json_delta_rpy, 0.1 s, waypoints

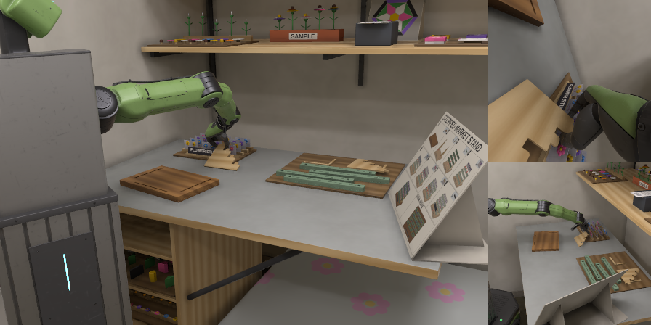R 442 -732 59, 32 -52 -79, 87 50 2, 18, tips 15 24 124, 15 71 125, 6 43 70, -10 41 62. Base. Camera -1167 144 559, 82 -50 -30, -53 -85 -3

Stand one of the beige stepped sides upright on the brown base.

{"arm": {"position": {"x": -0.4, "y": 0.8, "z": 4.7}, "rotation": {"roll": 1.5, "pitch": 0.4, "yaw": 0.0}, "grip": 0.03, "thumb": {"thumb_x": 0.8, "thumb_y": 9.4, "thumb_z": -1.9}, "index": {"index_x": 0.8, "index_y": -8.9, "index_z": -1.8}, "middle": {"middle_x": 0.0, "middle_y": 0.0, "middle_z": -4.8}, "ring": {"ring_x": 0.0, "ring_y": 0.0, "ring_z": -4.4}}, "base": {"forward": 0.2, "left": 0.0, "turn_left": 0.0}}
